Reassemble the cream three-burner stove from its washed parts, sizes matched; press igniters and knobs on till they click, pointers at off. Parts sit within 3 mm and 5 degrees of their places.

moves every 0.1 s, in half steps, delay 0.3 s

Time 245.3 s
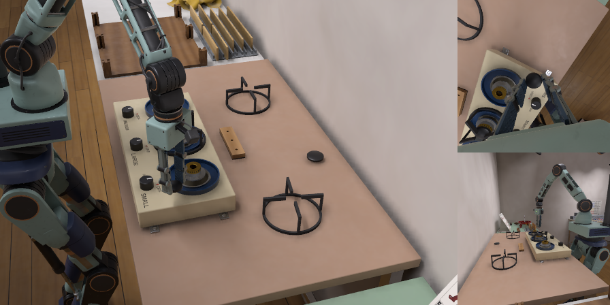C536 R471709506500600500450500413039e426583557

R520512553501486498500
R512522529501492498500
hold
R502506501
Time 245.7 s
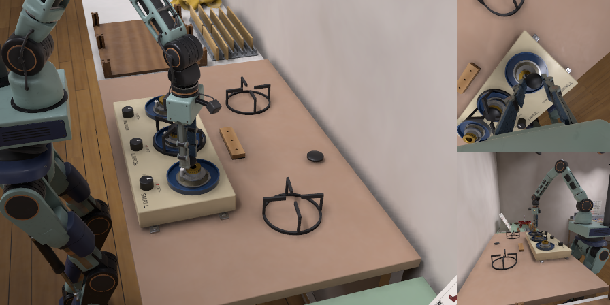C536 R479707526500600499473499404039e423580566

hold
hold
hold
R498502499
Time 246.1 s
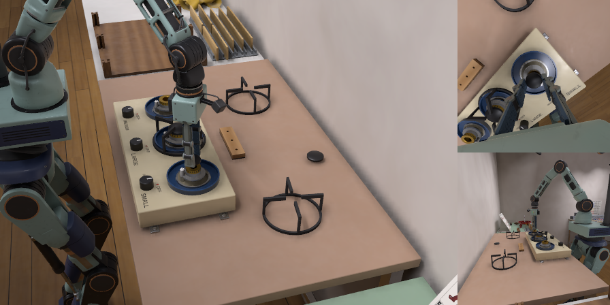C536 R480710530500600500476500403039e425581566

R498508499
R498510499
R500510497
R500510500
R500510500
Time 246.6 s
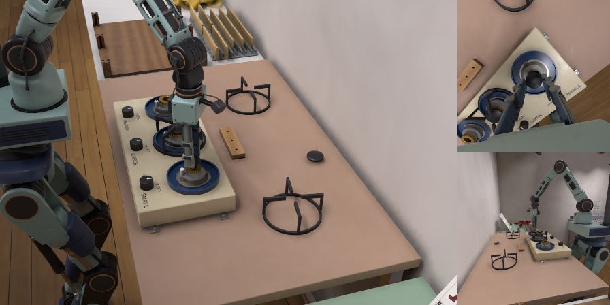C536 R480710530500600500476500403039e425581566

R500510500
R500508500
R500504500
hold
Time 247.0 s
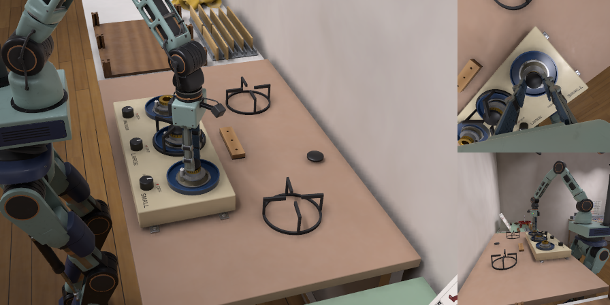C536 R480713530500600500476500403039e427582566

hold
R500500500500500500513
R500498500
hold
hold
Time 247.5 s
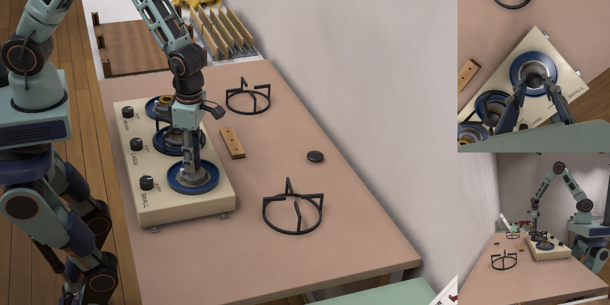C536 R480714530500600500476500403039e427582565

hold
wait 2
R507482498500498500470
R515466495500496500500
R532468491498494499500
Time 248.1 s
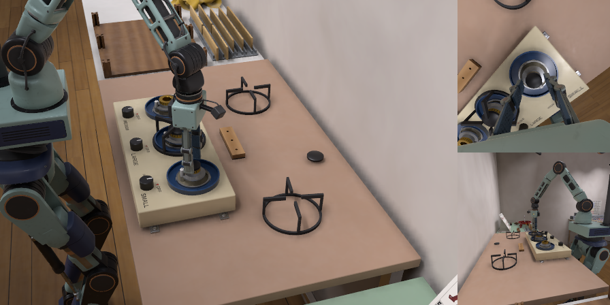C536 R480714530500600500476500403052e427582566

R553482482498492499500
R579494474500488497500
R600502468500484494500
R612510463498480493500
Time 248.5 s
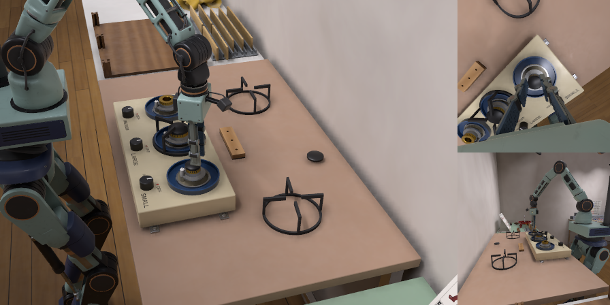C536 R485708529501600499480500402024e426582566

R617518461499476492500
R619524461499476492500
R618526463499478492500
R604530466499482492500
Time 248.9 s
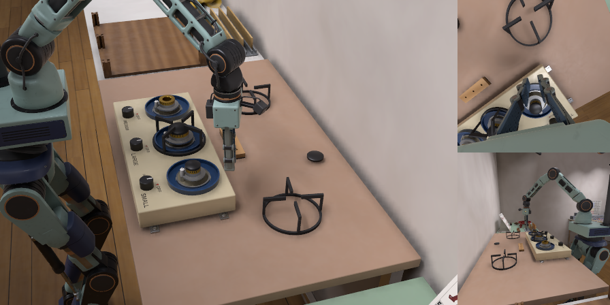C536 R507709521504600499493500400022e437591561

R585532470499486492500
R557534481
R531532490500496494500
R511518496
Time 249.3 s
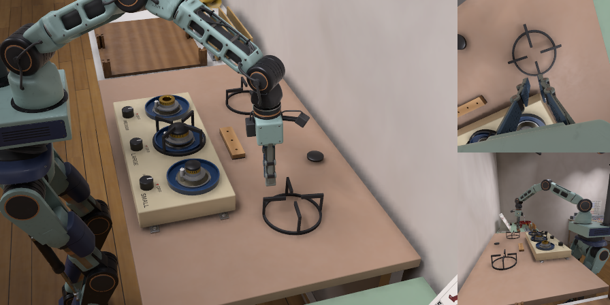C536 R531715514508600501508500400022e451611551

R503504500
hold
hold
R501514496500498500500
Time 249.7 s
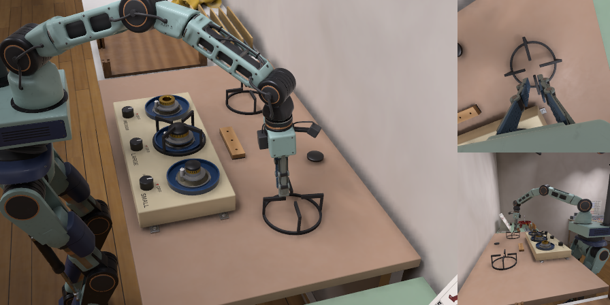C536 R537721512510599501511500401022e455621547

R502526494
R501530496500498500500
R500522497
R498514499
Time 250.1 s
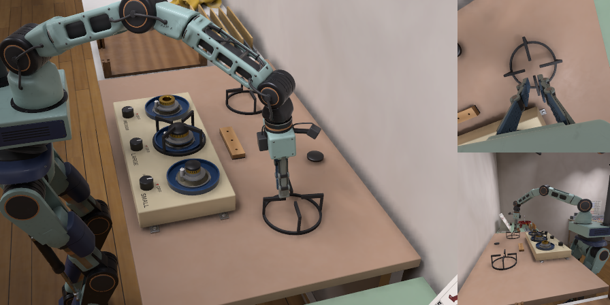C536 R537723512510599501512500401022e455621547

hold
hold
R500500500500500500477
hold
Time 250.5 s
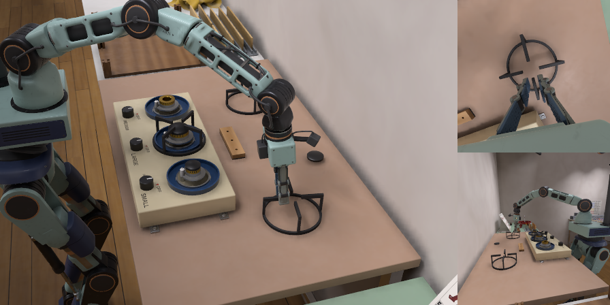C536 R537727511511599501513500401022e456624546

R500500500
hold
hold
hold
hold
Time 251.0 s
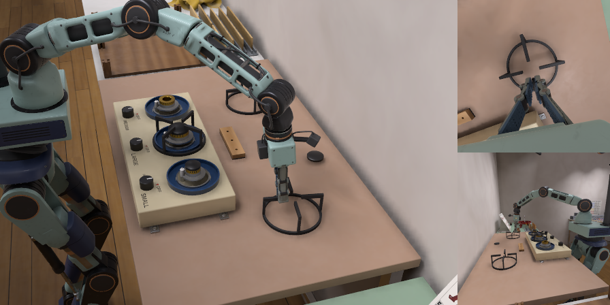C536 R537727511511599501513500401006e456624546

hold
R497470500500504500500
R493440502500506500500
R483422507498510499500
R472422510500514500500e475436529
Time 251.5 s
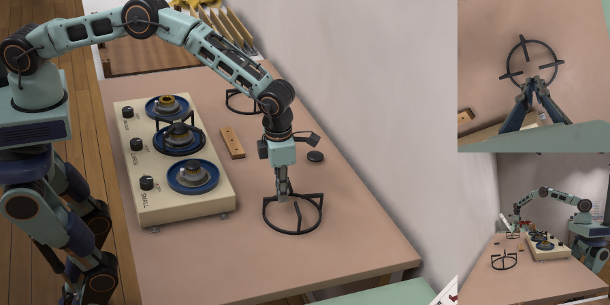C536 R537727511510599502512500401006e456624546

R460426515500516500500
R446432519500518500500
R429438526500520500500
R420446531502522501500
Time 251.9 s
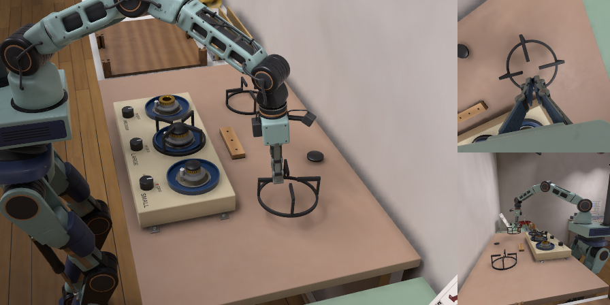C536 R532711513511599500503500400006e452613550

R406452534502526501500
R395460538502530501500
R384466541502530501500
R381474542500530503500
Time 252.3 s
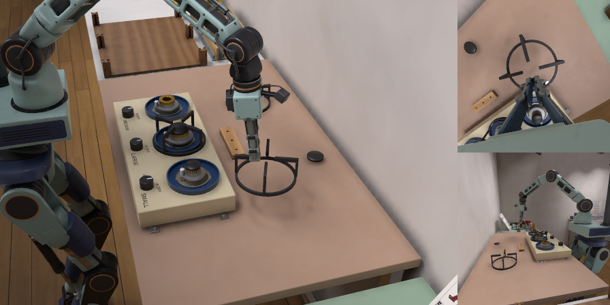C536 R517698518511599498487500401006e440595559

R388484540502528504500
R398492538503522503500
R414506531502518501500
R435520523502512501500
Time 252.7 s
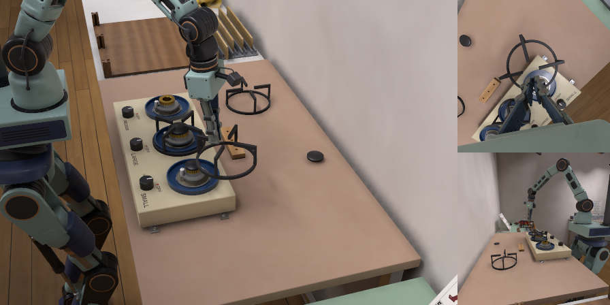C536 R492692527511599495465499406006e421578567

R464538514500508503500
R483550507500506503500
R496550502
R498542499
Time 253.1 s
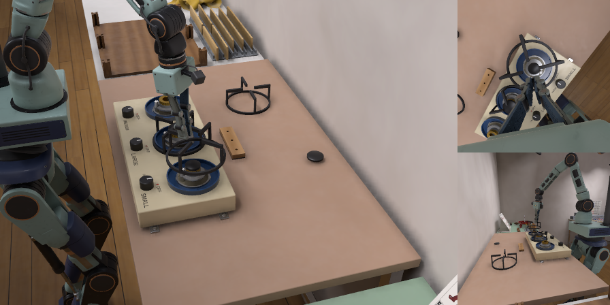C536 R475695533510599495454500411006e406571570

R500524500
hold
hold
hold
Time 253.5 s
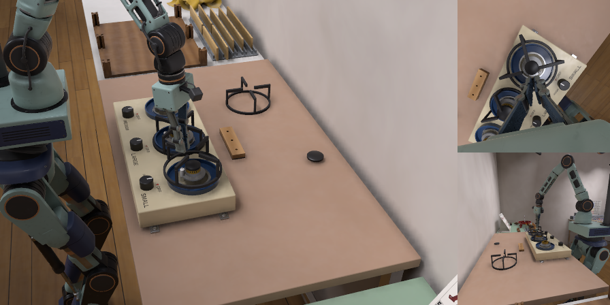C536 R473705534508600495452500412006e412574570

hold
R500502500
R501506498500500497500
R501510498
R498510499
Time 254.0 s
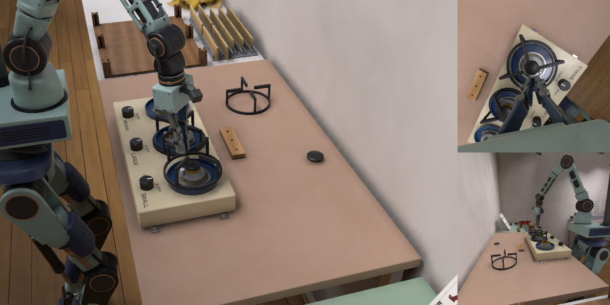C536 R474705534509600495452500412006e413574570

R500508500
R500508500
R500508500
R500508500
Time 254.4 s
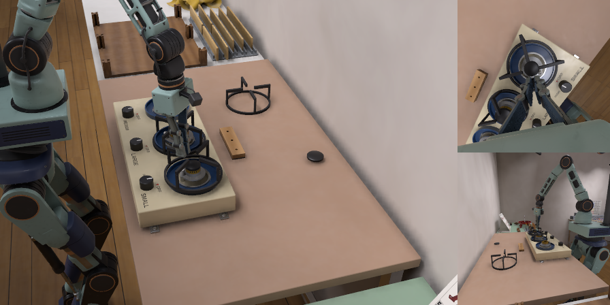C536 R474708533509599495452500412006e414575569

R500508500
R500508500
R500504500
hold
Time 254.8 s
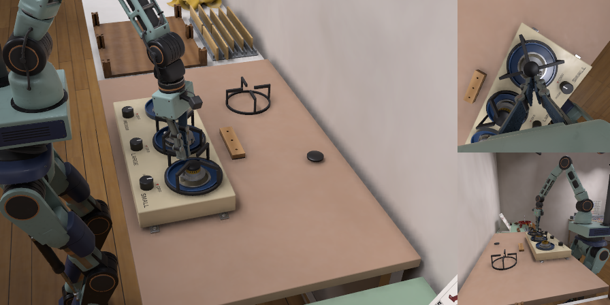C536 R474710533509599495452500412006e416575569

hold
R500500500500500500512
R500498500
hold
hold
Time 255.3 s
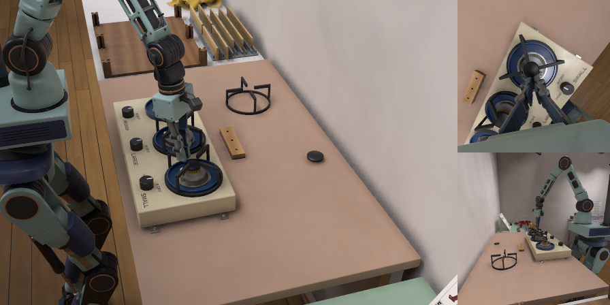C536 R474711533510599495452500412006e417576569

hold
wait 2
R502472501500500500540
R507446504500498500540
R522446511498496499540
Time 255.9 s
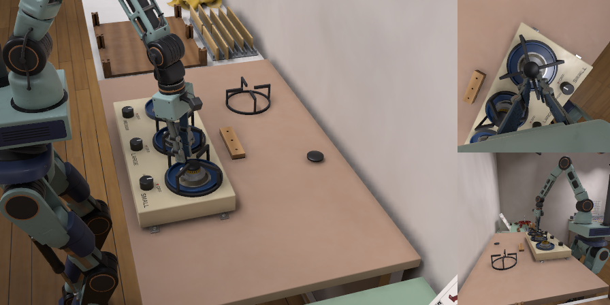C536 R474711533510599495452500412018e417576569

R544464520498494499535
R574482531498492499500
R596500539498490496500
R609516545497488495500e564538527
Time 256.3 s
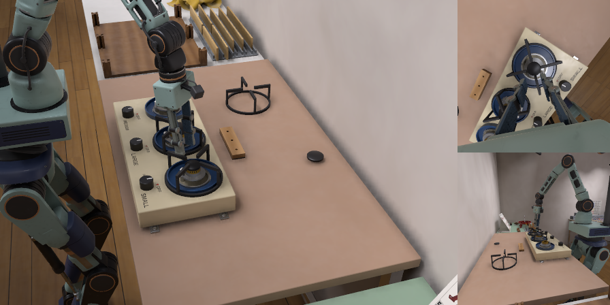C536 R476702535511599495453500412042e412573570

R614528549497484492500e570546527
R617536552497482492500
R617538549498484490500
R617540549498484490500
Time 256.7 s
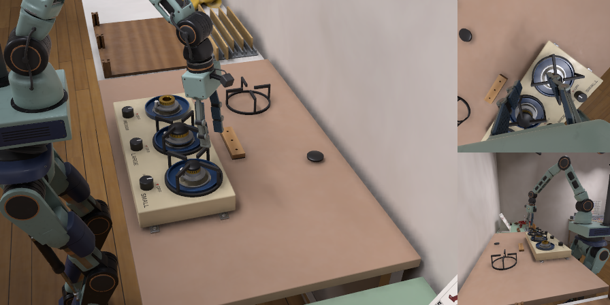C536 R495702543513599494460500408064e421579574

R614540549498482490500
R615542551498482487500
R618542548498482487500
R616544546499484489500
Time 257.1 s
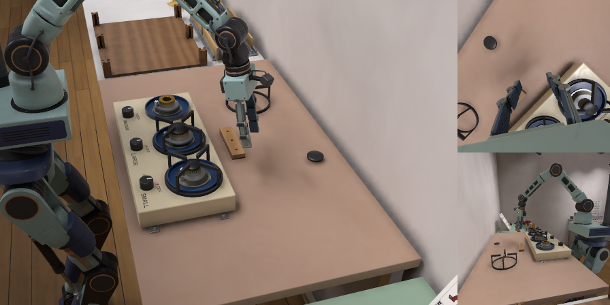C536 R521710554519598494472499404064e437591579

R614546547501484490500
R605548544499486492500
R593548537499490492500
R564546524501494493500
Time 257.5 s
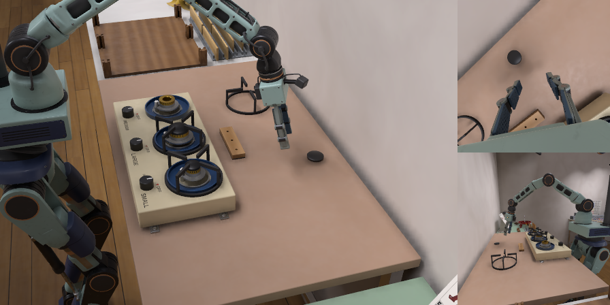C536 R546719565525597495484499401064e451609581

R538540512501496493500
R516522503
R504506501
hold
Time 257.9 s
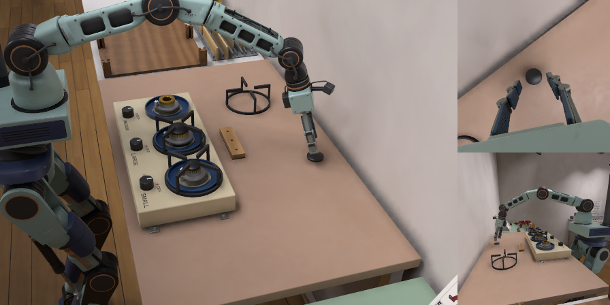C536 R565730573529596497492500400064e461632580

hold
R501512496
R501524493
R501530496
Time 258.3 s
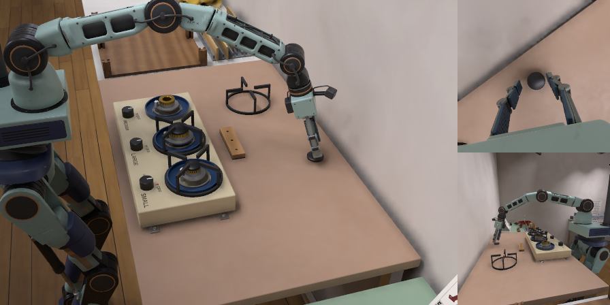C536 R567732574531595498493500400064e462635580

R501524498
R500514500
hold
hold
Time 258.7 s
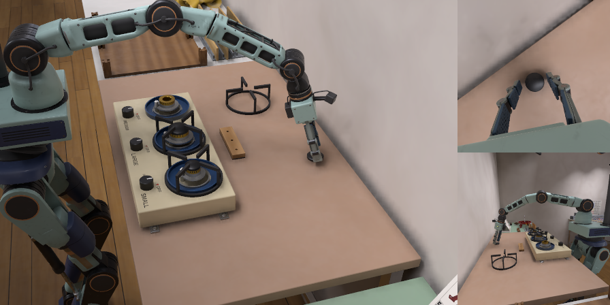C536 R567736573531595498493500400064e463638579

R500498500500500500460
R500498500500500500460
R500500500500500500460
hold
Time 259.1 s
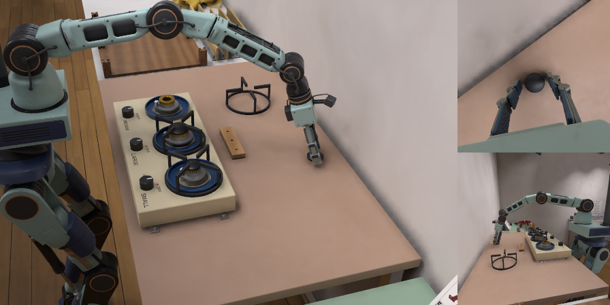C536 R567738573531595498493500400064e463639579

hold
hold
R500500500500500500460
R500500500500500500490
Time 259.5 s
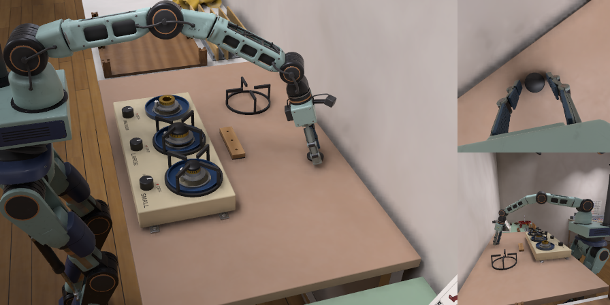C536 R567738573531595498493500400060e463639579

R500500500500500500490
R500500500500500500490
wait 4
R490478505
R475456510
R447442520500502500500
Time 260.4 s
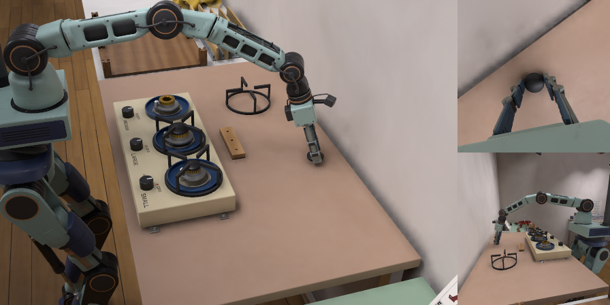C536 R567738573531595498493500400048e463639579

R420448531
R399454542499504502500
R389460544499506504500e432398550
R384464544500506503500e429410547
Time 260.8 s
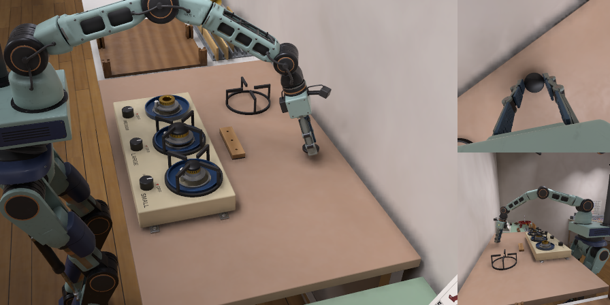C536 R561731575532595498493500400048e459626582

R384468544500506503500
R382472546500506503500
R385472546499506504500
R384474547499506504500
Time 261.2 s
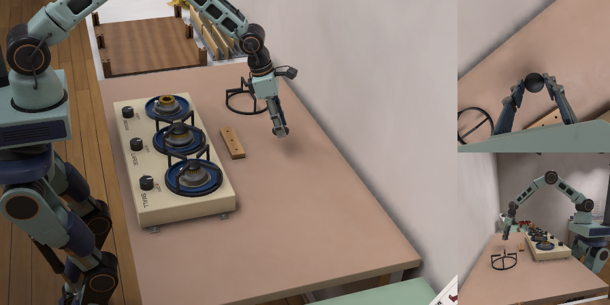C536 R538721584532595497489500401048e444603592

R384474547500506503500
R382474546500506503500
R384472544500506503500
R384474544499508502500
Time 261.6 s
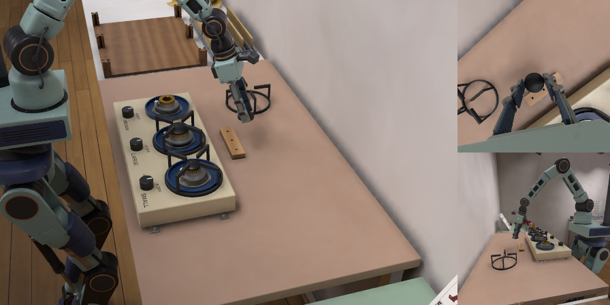C536 R513715594532595495485500401048e426588599

R385476546499508502500
R385480546
R385484546499504504500
R398494541
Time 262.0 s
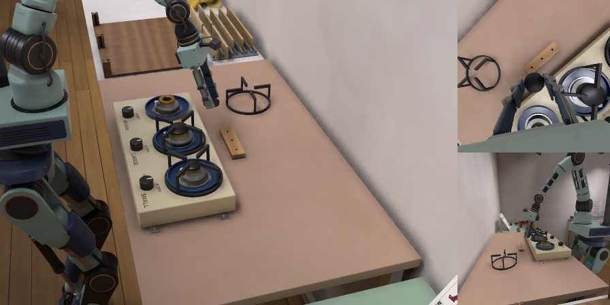C536 R487709604532595494481501402048e405577603

R416506535499504502500
R447520520
R474526512
R490518505
